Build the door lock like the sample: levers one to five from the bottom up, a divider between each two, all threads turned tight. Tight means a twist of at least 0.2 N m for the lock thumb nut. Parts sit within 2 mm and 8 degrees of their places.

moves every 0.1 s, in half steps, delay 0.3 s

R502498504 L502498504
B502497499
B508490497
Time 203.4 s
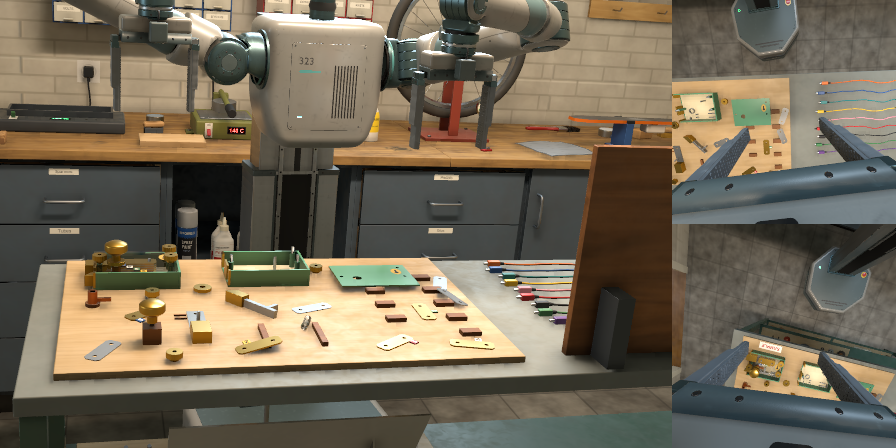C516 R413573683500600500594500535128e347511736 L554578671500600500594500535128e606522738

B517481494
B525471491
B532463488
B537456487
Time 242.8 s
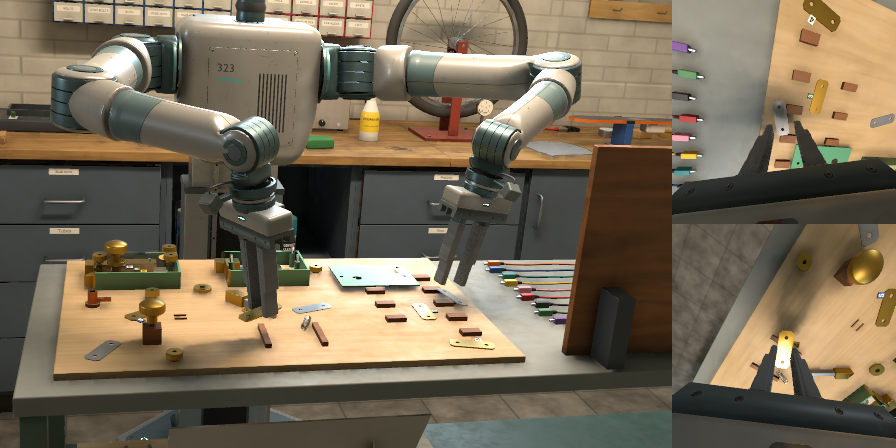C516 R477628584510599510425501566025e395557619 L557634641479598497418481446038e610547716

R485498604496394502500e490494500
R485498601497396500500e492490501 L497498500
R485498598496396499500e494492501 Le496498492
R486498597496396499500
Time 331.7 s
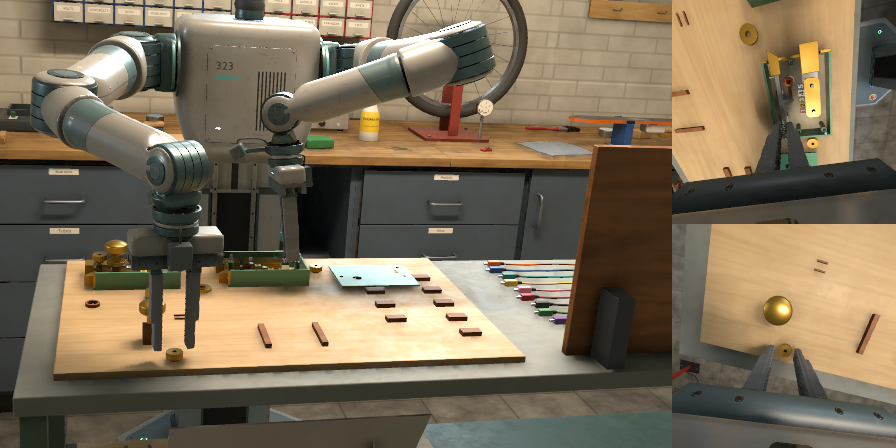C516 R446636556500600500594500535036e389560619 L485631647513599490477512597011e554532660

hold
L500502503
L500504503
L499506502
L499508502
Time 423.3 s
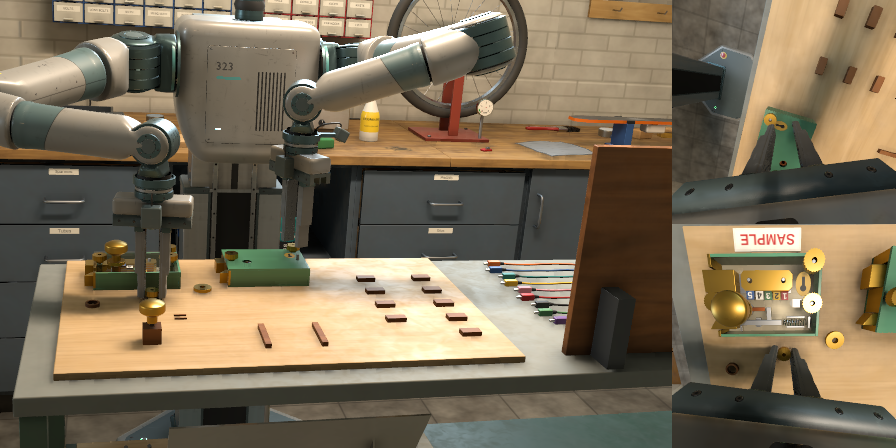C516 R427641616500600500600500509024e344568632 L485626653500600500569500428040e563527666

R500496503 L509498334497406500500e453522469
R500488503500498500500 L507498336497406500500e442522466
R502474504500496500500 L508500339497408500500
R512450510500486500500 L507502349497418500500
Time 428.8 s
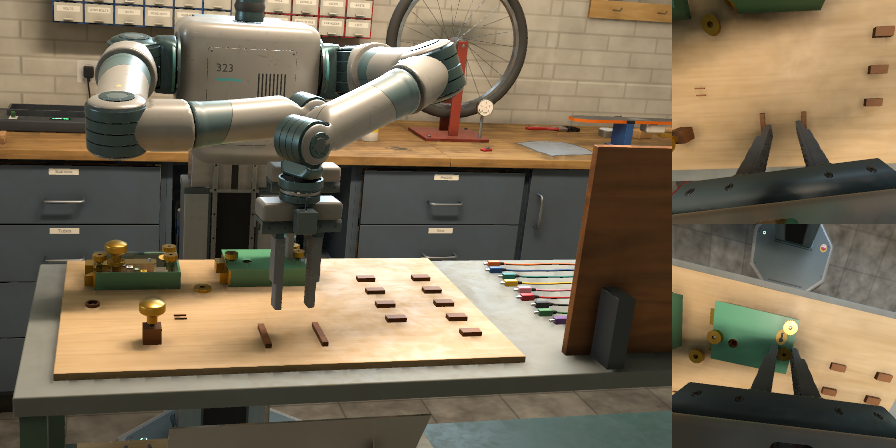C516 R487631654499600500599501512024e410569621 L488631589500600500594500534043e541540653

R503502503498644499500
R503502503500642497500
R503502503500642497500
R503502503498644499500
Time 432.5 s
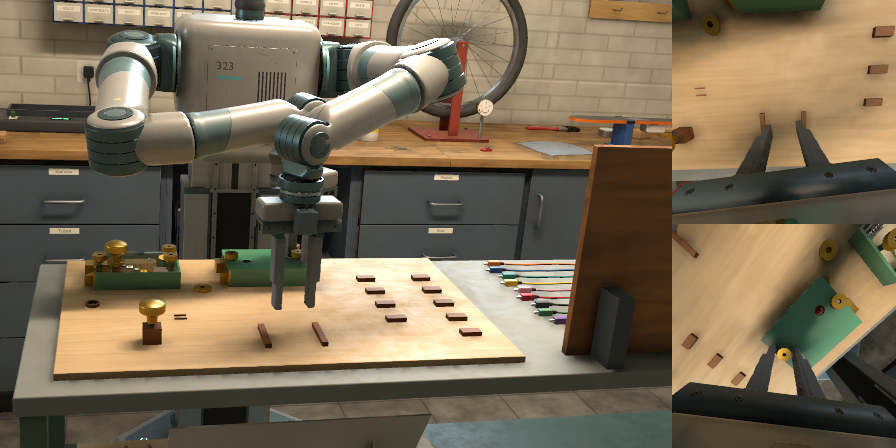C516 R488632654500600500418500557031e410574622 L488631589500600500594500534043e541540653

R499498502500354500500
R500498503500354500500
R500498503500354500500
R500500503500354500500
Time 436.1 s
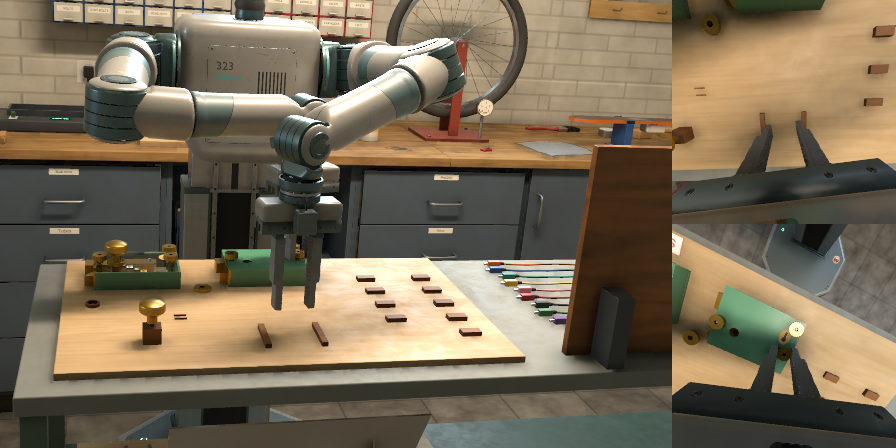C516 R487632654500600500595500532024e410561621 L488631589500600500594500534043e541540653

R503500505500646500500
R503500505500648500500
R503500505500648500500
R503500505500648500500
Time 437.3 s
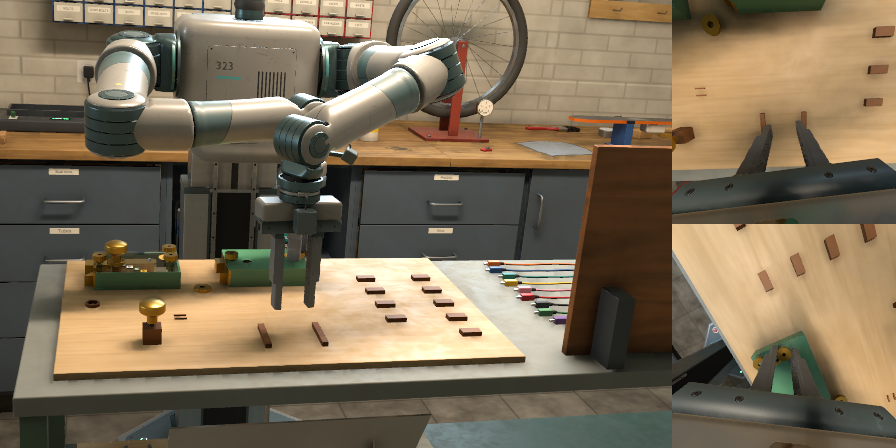C516 R487632654499600500449500414024e410568621 L488631589500600500594500534043e541540653

R503500500498648499500
R503500500497648500500
R503500500497648500500
R503500500497644500500
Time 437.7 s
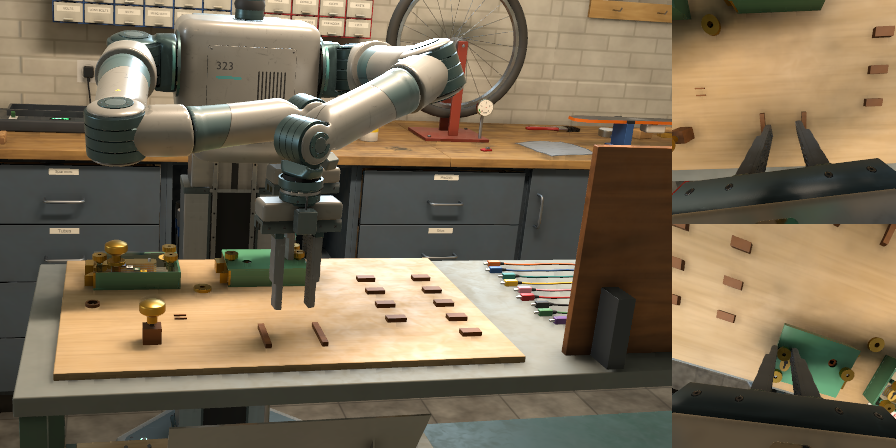C516 R487632655500600501402500479024e410571622 L488631589500600500594500534043e541540653

R503500500498624499500
R500500500500600500500
R500500500500562500500
R500500500500534500500
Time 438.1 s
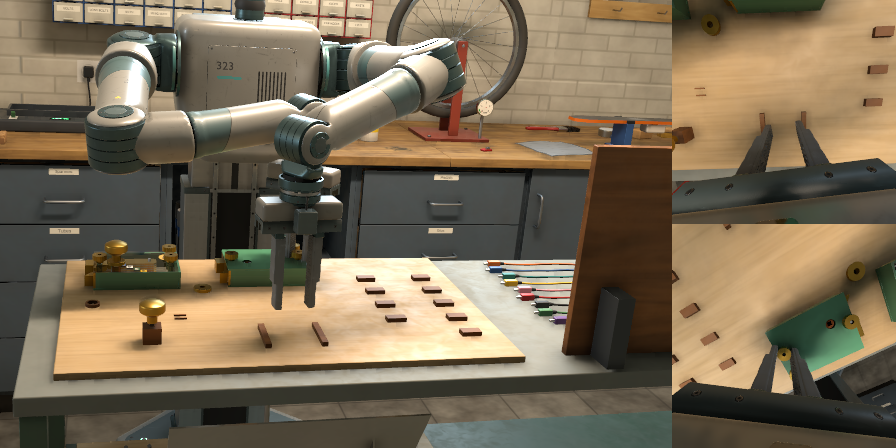C516 R487632654500600500420500560024e410575622 L488631589500600500594500534043e541540653

hold
hold
hold
hold
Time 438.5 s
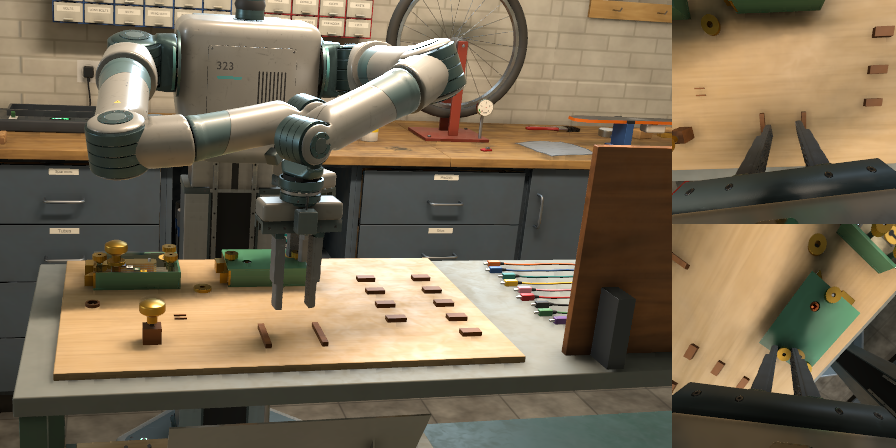C516 R487632654500600500434500575024e410576623 L488631589500600500594500534043e541540653

R500500500500476500510
R500500500500450500507
R500500500500412500500
R500498503500384500500e497478495
R500498503500364500500
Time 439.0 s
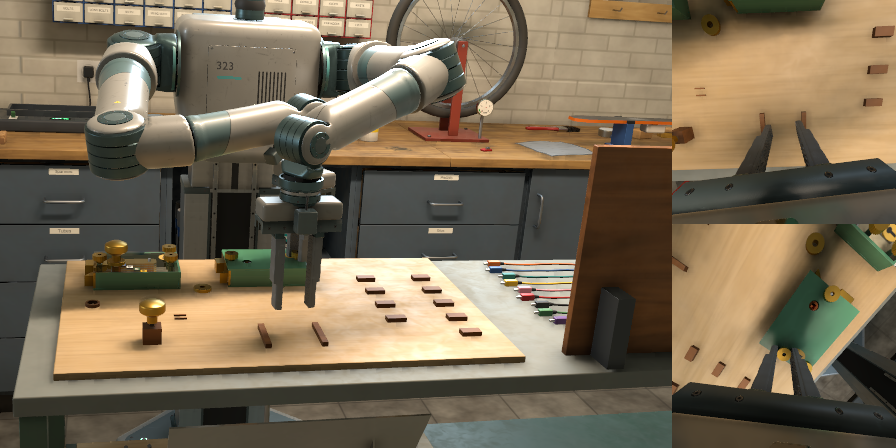C516 R487632654500600500431500572033e410576623 L488631589500600500594500534043e541540653

R500498503500358500500
R500498503500354500500
R499498502500354500500
R499498502500354500500
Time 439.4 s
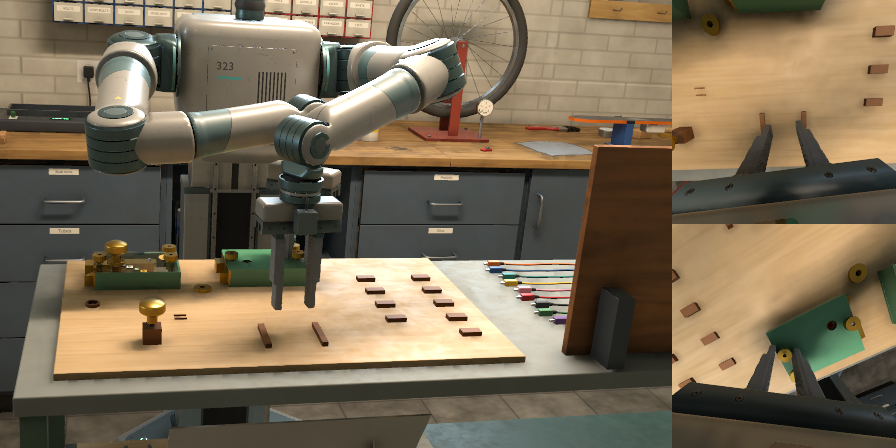C516 R488632654500600500402499518031e410572622 L488631589500600500594500534043e541540653

R499498502500354500500
R500498503501354498500
R500498503501352498500
R500498503501352498500
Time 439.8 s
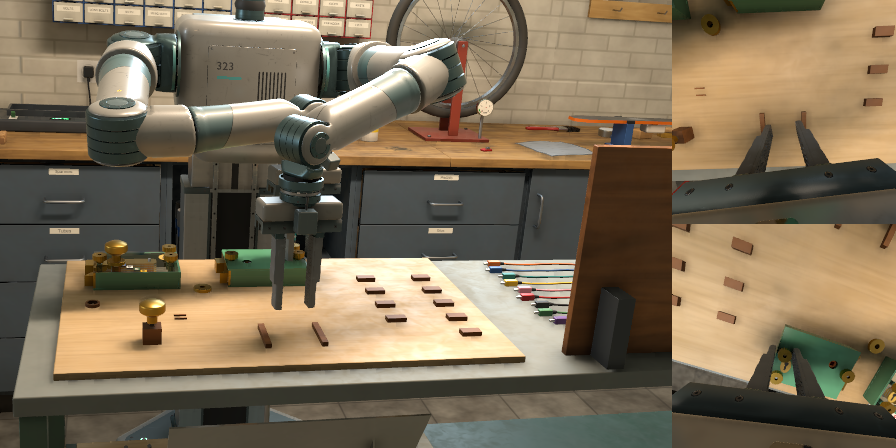C516 R488632654499600500419499442031e411569621 L488631589500600500594500534043e541540653

R499498502500352500500
R499498502500354500500
R499498502500354500500
R500498503500354500500
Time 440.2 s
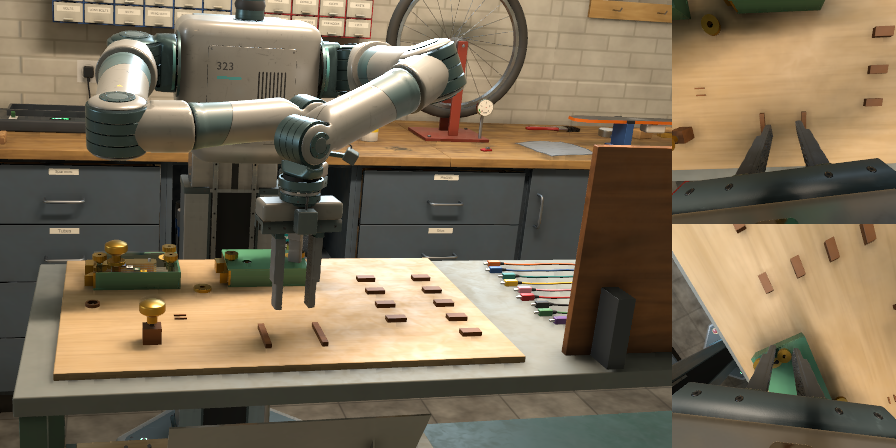C516 R488632654500600500487500401031e410567621 L488631589500600500594500534043e541540653

R500498503500354500500e501478498
R497498503500354500500
R499498502500354500500
R499498502500354500500
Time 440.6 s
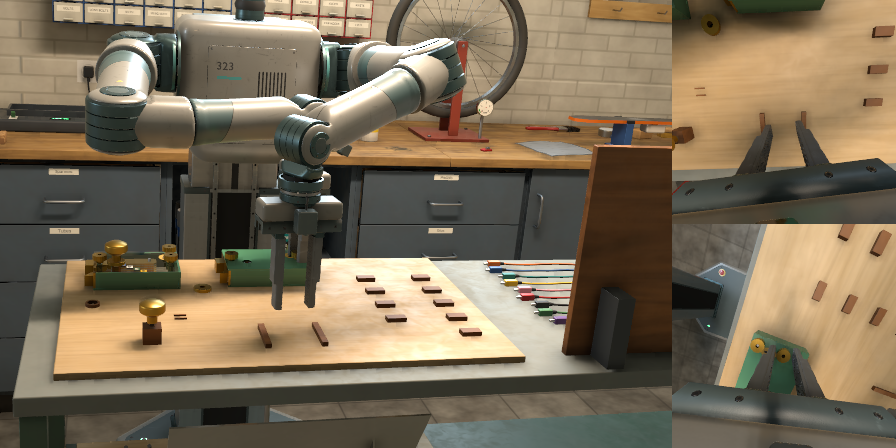C516 R488632654500600500563500422031e410564621 L488631589500600500594500534043e541540653

R499498502500352500500
R499500502500352500500
R500500503500352500500
R500498503500354500500
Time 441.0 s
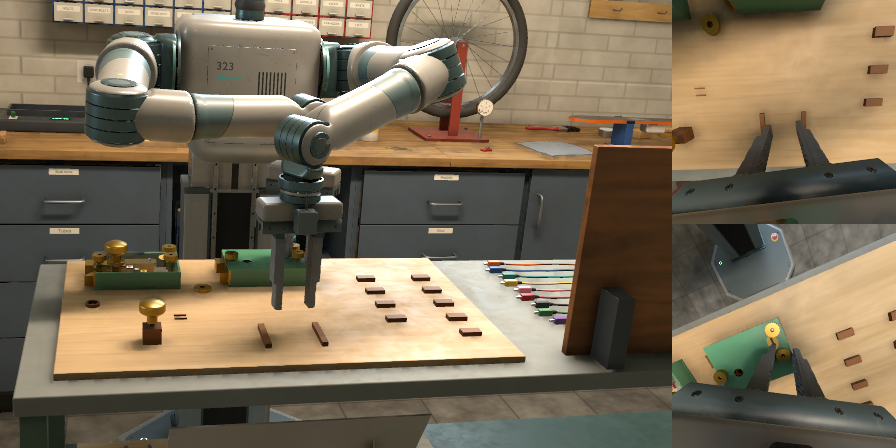C516 R488632654500600500600500501031e410562621 L488631589500600500594500534043e541540653

R499498502499354502500
R499498502499354502500
R499498502500358500500
R500498503500376500500
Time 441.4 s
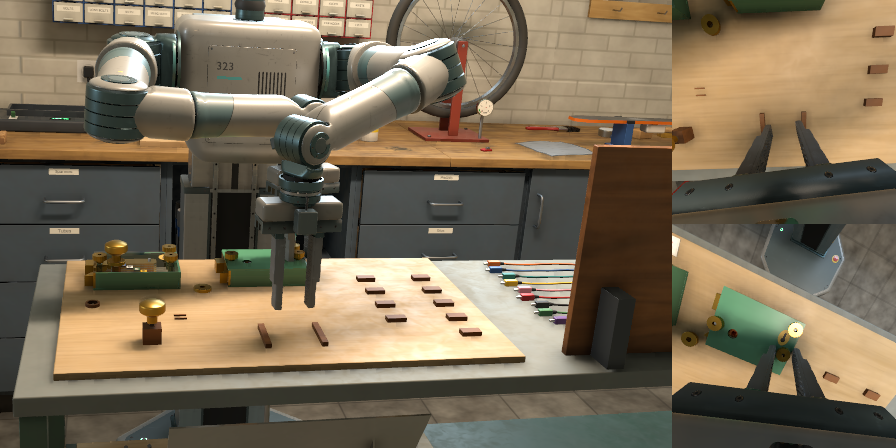C516 R488632654500600500575500566031e410560621 L488631589500600500594500534043e541540653

R499498502500404500483
R499498502500460500500
R499498502500516500500
R499498502500572500500
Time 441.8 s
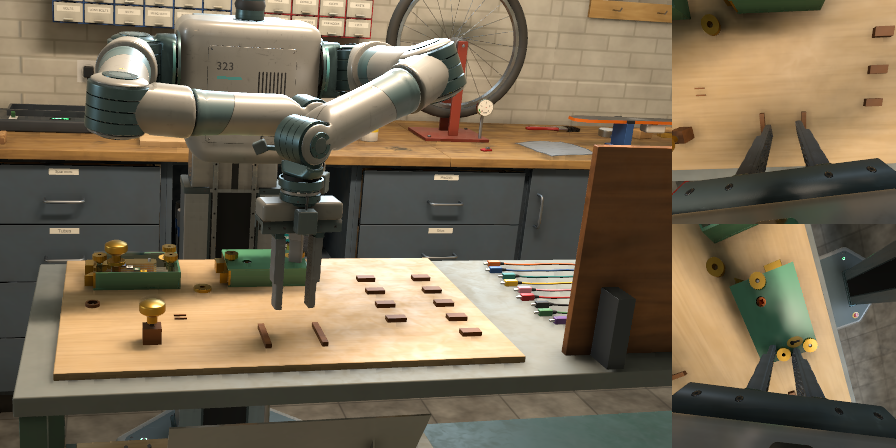C516 R488632654500600500509500600031e411559620 L488631589500600500594500534043e541540653

R500500503500610500500
R499500504500634500500
R499500504500642500500e502510501
R499500504500646500500
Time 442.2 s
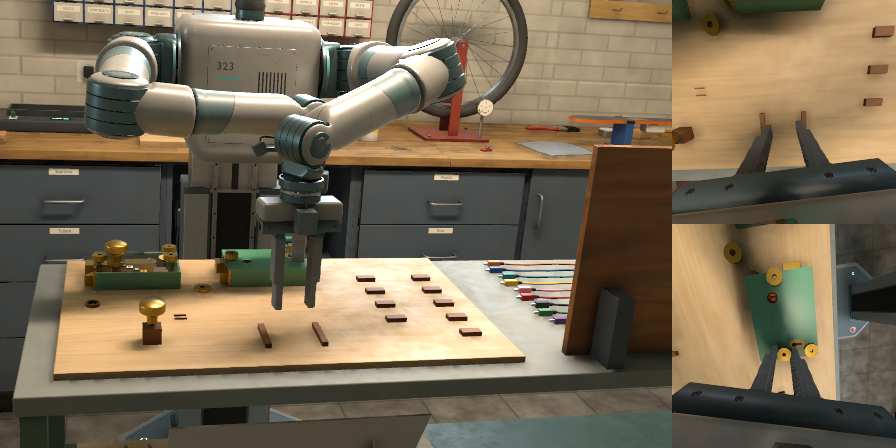C516 R488632654500600500518500598024e410559620 L488631589500600500594500534043e541540653

R499500504500646500500
R501500506500646500500
R501500506500646500500
R501500506500646500500
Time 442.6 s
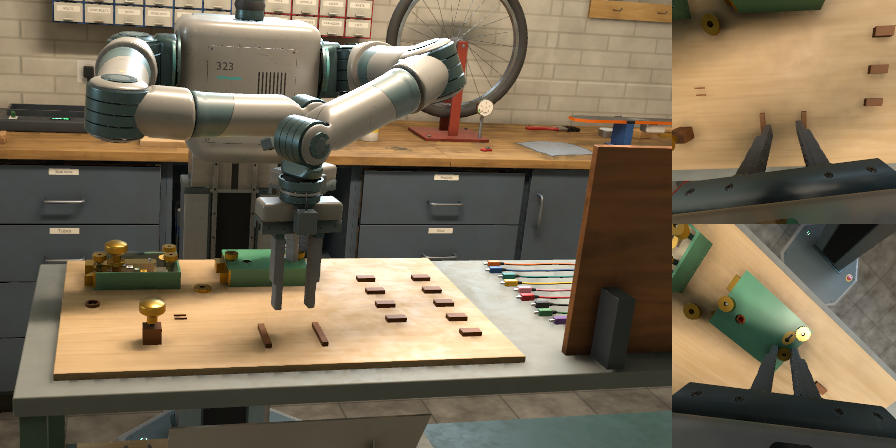C516 R487632654500600500582500558024e410561621 L488631589500600500594500534043e541540653

R502500507500646500500
R503500505500646500500
R503500505500646500500e502512501
R503500505500648500500
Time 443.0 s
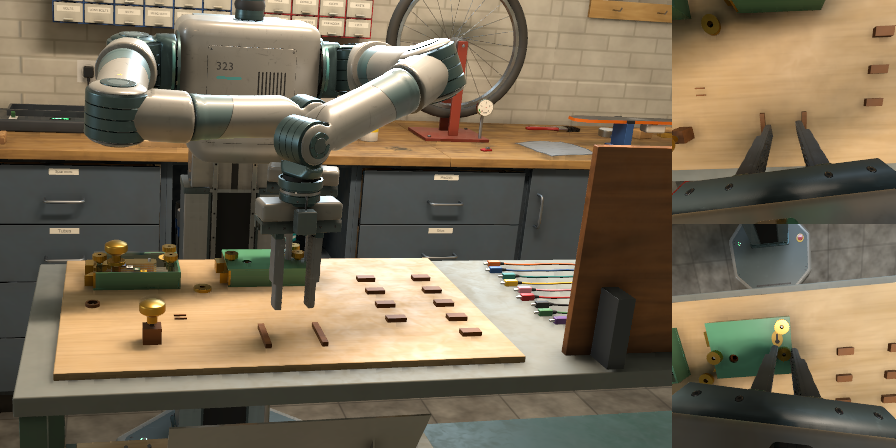C516 R487632654500600500598500481024e410563621 L488631589500600500594500534043e541540653

R503500505500648497500
R505500504498648499500
R505500504498646499500
R505500504498646499500
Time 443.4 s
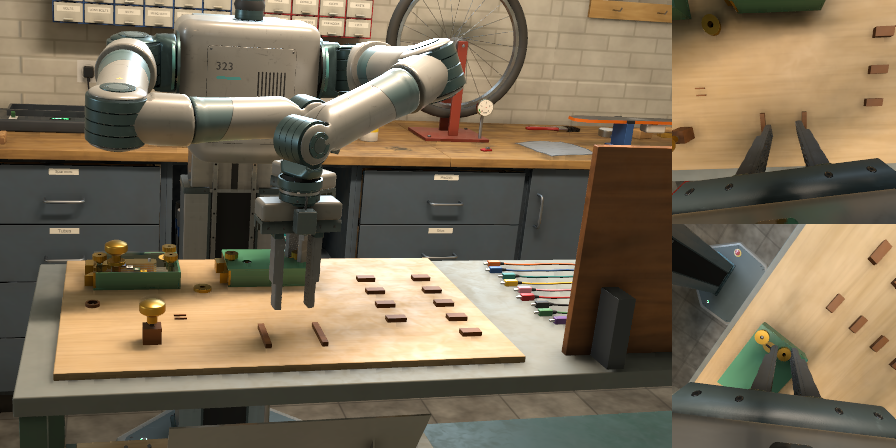C516 R487632654499600500554500416024e410565621 L488631589500600500594500534043e541540653

R506500502498646499500
R506500502498646499500
R504500501498646499500
R504500501498648499500
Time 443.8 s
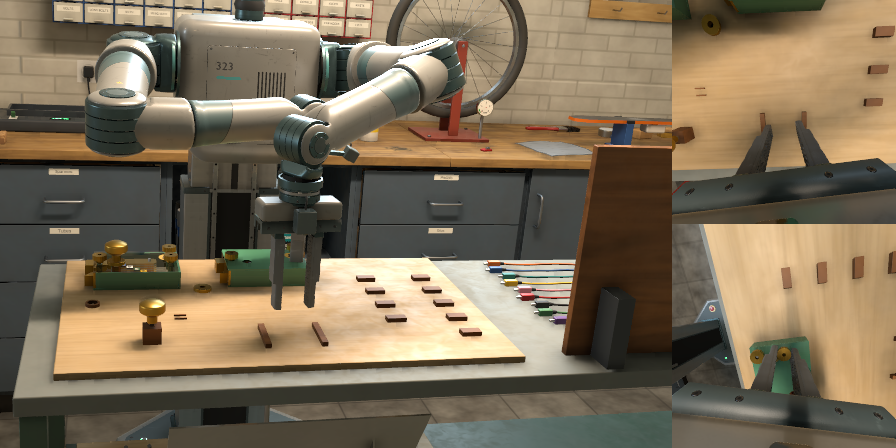C516 R487632654499600500476500403024e410567621 L488631589500600500594500534043e541540653

R504500501498648499500
R503500500497648500500
R503500500497646500500
R503500500497646500500
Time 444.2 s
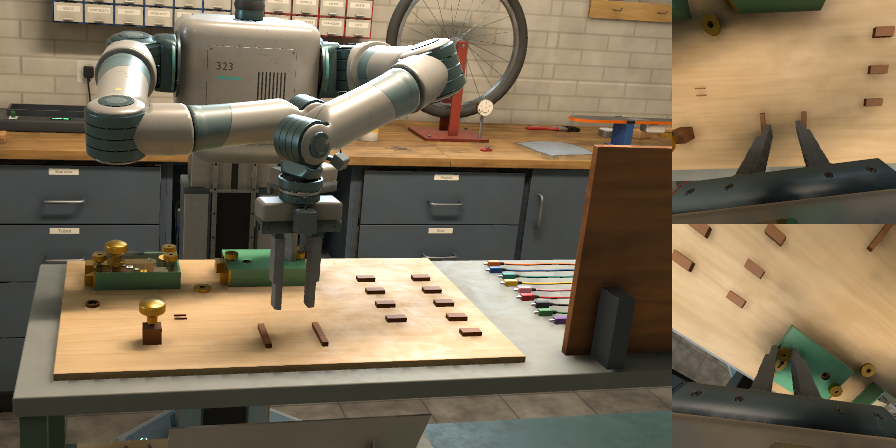C516 R487632655499600501413500450024e410571622 L488631589500600500594500534043e541540653

R503500500497642500500
R503500500497624500500e500516503
R500500500498600499500
R500500500498564499500
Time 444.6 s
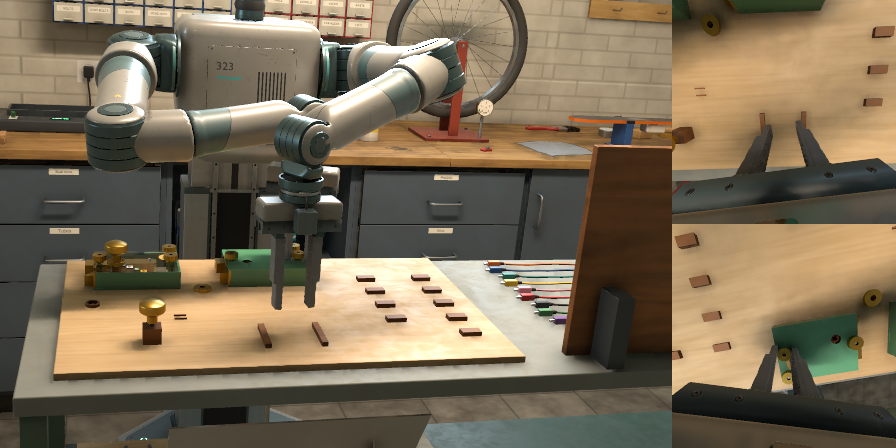C516 R487632655500600501404499528024e410574622 L488631589500600500594500534043e541540653

hold
hold
hold
hold
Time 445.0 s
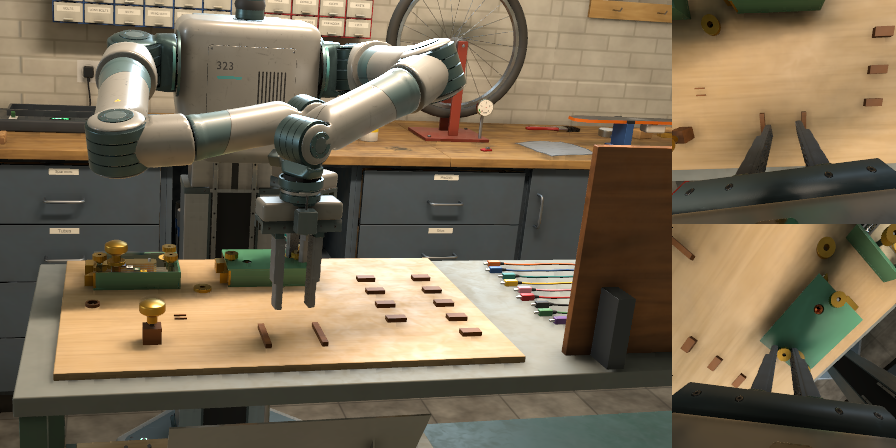C516 R487632654500600500431500573024e410576622 L488631589500600500594500534043e541540653

hold
R500500500500478500510
R500500500500452500507
R502498501500414500500
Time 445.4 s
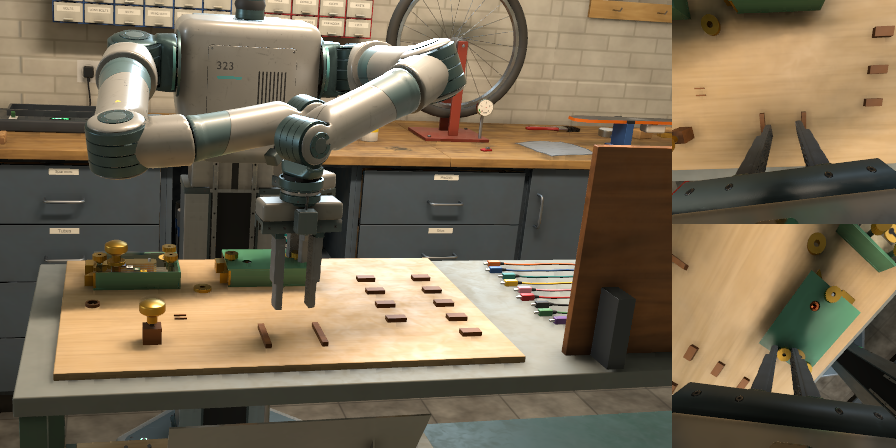C516 R487632654500600500433500574026e410576623 L488631589500600500594500534043e541540653

R500498503500384500500
R500498503500366500500
R500498503500356500500
R499498502500354500500
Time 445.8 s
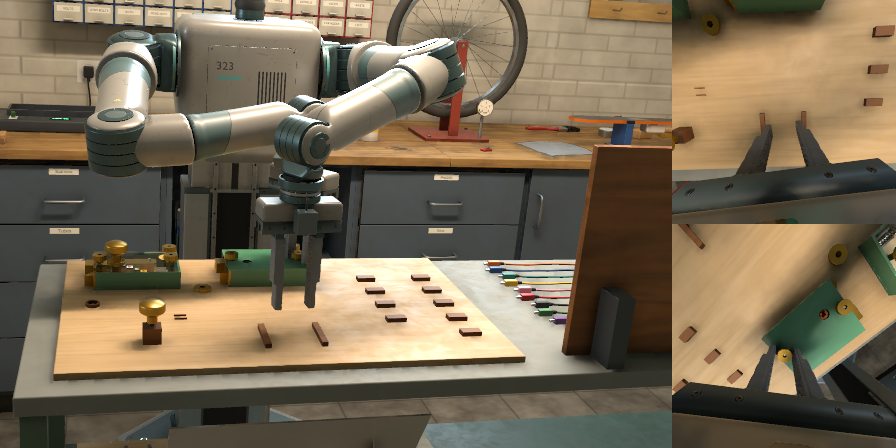C516 R488633654499600500411499545031e410574622 L488631589500600500594500534043e541540653

R499498502500354500500
R499498502501354498500
R500498503501354498500
R500498503501354498500
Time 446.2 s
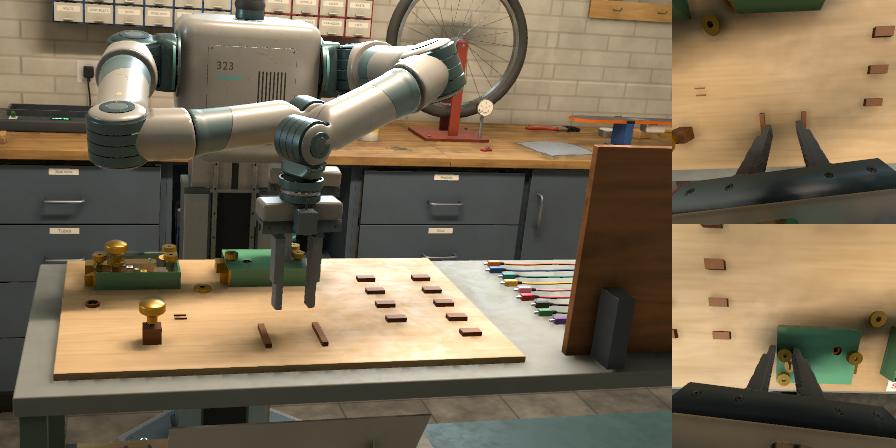C516 R488633654499600500405499468031e411571622 L488631589500600500594500534043e541540653

R500498503500354500500
R500498503500352500500
R499498502500352500500
R499498502500352500500e497482497
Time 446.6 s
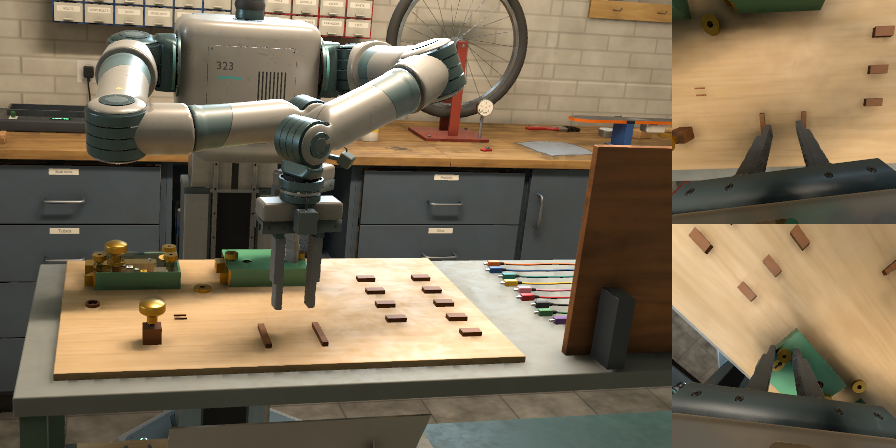C516 R488633654500600500467500406031e410568621 L488631589500600500594500534043e541540653

R499498502500354500500
R500498503500354500500
R500498503500354500500
R499498504500354500500
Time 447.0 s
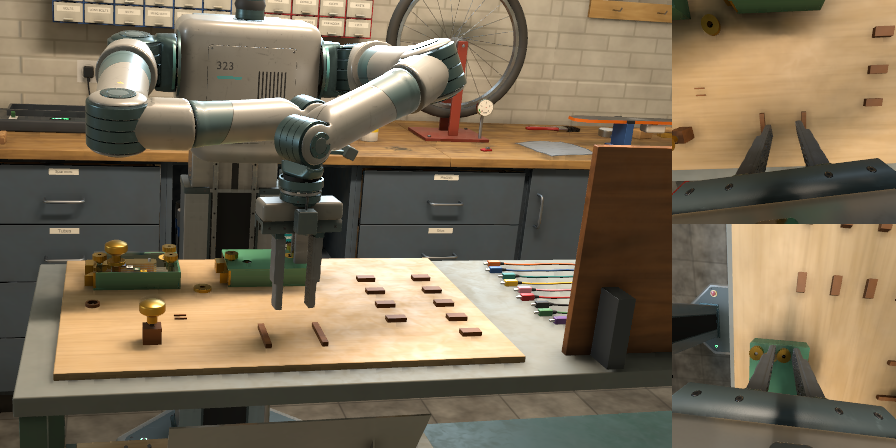C516 R488632654500600500537500407031e410565621 L488631589500600500594500534043e541540653

R500498503500354500500
R499498502500354500500
R499498502502352501500
R499498502502352501500
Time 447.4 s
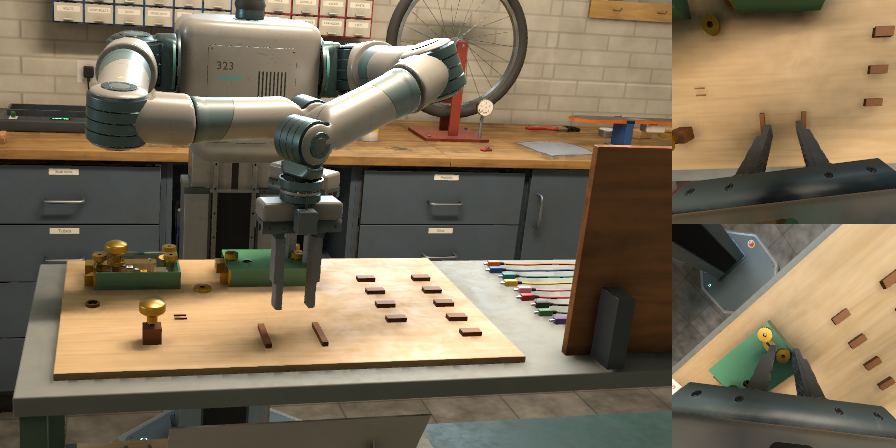C516 R488632654500600500593500463031e410563621 L488631589500600500594500534043e541540653

R499500502500354500500
R499500502500354500500
R499498502500354500500
R499498502500352500500
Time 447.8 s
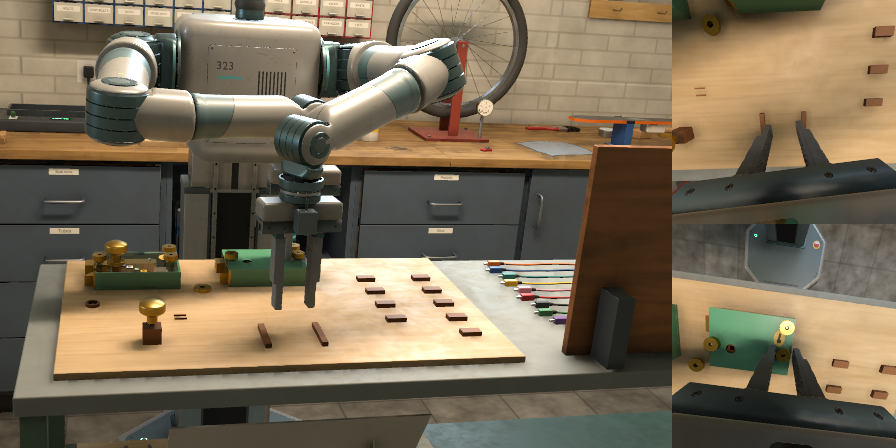C516 R488632654500600500591500542031e410561621 L488631589500600500594500534043e541540653

R499498502500356500500e498484499
R499498502500376500500
R499498502500406500483
R500498503500460500500
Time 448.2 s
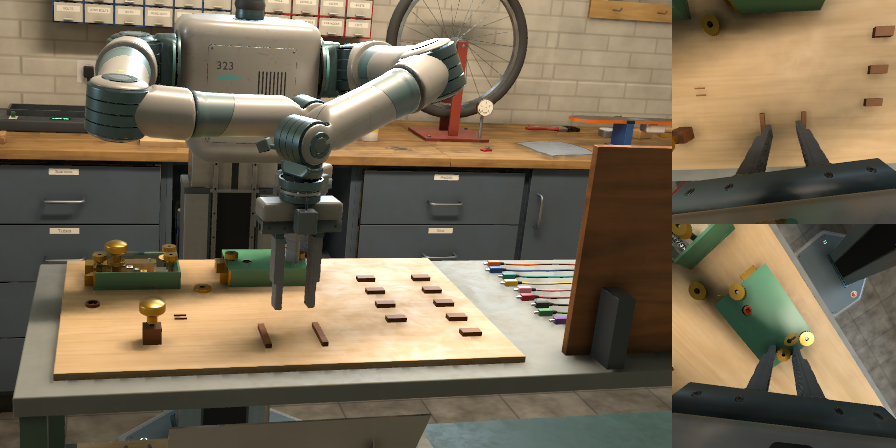C516 R487633654500600500524500597031e410560621 L488631589500600500594500534043e541540653

R500498503500516500500
R500498503500572500500
R500498503500612500500
R500498503500634500500
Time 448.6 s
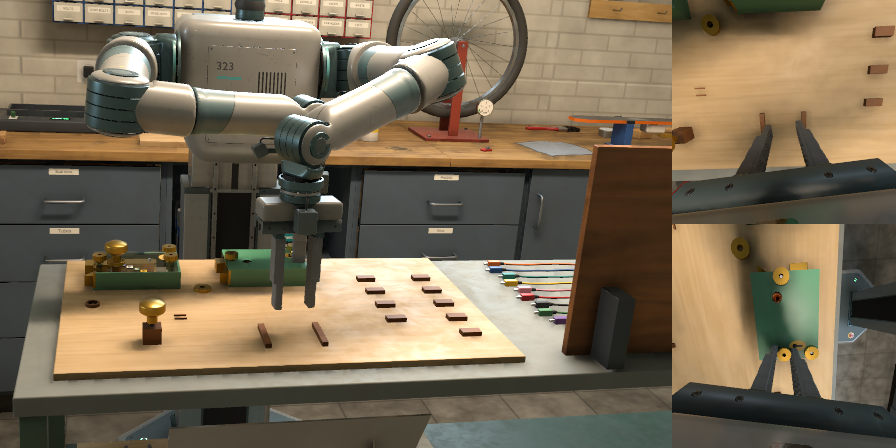C516 R487632654500600500499500600024e411558620 L488631589500600500594500534043e541540653

R500498503499642502500
R499498504499646502500
R499498504499646502500
R501500506498646499500
